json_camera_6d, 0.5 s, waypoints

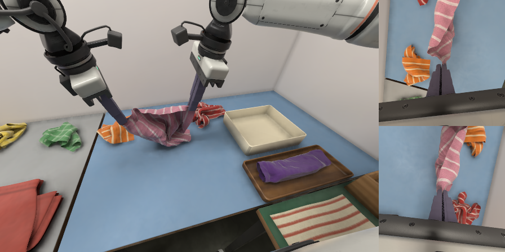R 9 -65 440, -24 63 74, -25 -78 58, 2. L -201 -21 403, 8 58 81, 55 65 -52, 2. Base. Head -15 42. Camera 438, 0 -74 -67
{"right": {"position": [0.009, -0.065, 0.440], "rotation": [-0.939, 0.044, -0.341, -0.246, -0.779, 0.576], "gripper": 0.002}, "left": {"position": [-0.201, -0.021, 0.403], "rotation": [0.831, -0.487, 0.267, 0.550, 0.651, -0.523], "gripper": 0.002}, "base": [0.000, 0.000, 0.000], "head": [-0.263, 0.732]}

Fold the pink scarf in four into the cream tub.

{"right": {"position": [0.009, -0.106, 0.380], "rotation": [-0.950, 0.064, -0.307, -0.208, -0.861, 0.464], "gripper": 0.000}, "left": {"position": [-0.208, -0.065, 0.342], "rotation": [0.929, -0.345, 0.136, 0.368, 0.817, -0.443], "gripper": 0.000}, "base": [0.000, 0.000, 0.000], "head": [-0.264, 0.732]}
